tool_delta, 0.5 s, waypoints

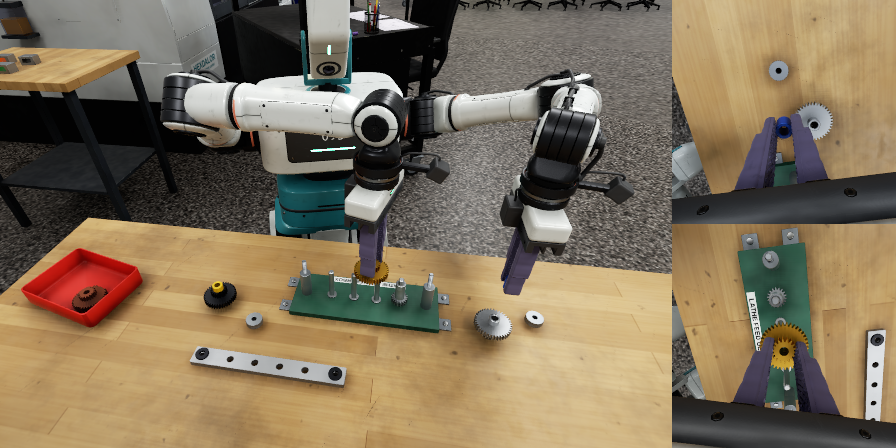R 51 458 479, -1 100 0, -42 0 -91, 25. L 280 471 444, 0 100 0, -17 0 -98, 18. Base. Camera 568, -1 61 79, 100 2 0

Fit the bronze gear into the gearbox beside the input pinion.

R510494504501501501475 L500500500500500500482 B500500500
